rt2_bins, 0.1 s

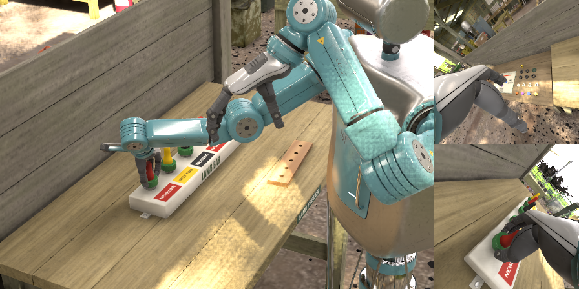R 553 -369 75, 0 -1 -100, -54 -84 0, 40, tips 14 18 124, 24 73 126, 7 73 126. L 458 251 530, 0 0 -100, -100 0 0, 96, tips 15 12 123, 21 -106 124, 4 -106 125. Base. Camera 764 1272 1087, -21 -85 -48, -97 25 -2

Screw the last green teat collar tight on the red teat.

0 128 128 128 128 128 133 189 127 124 129 128 130 128 128 130 129 128 128 128 128 128 128 0 128 128 128 128 128 128 128 128 128 128 128 128
